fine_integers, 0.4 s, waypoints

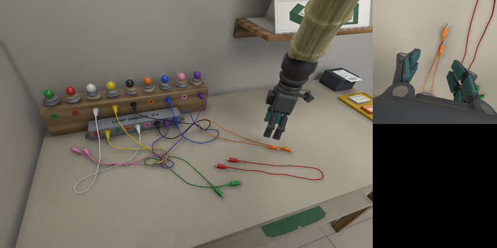R 488 -659 889, 0 0 -100, -41 91 0, 73. Base. Camera 371 -55 1351, 48 -58 -66, -75 -66 4
48843,-65944,88855,6504,-30713,41,7277,0,0,0

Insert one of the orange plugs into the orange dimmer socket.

48338,-65333,87129,6921,-30619,36,3273,0,-1,-1
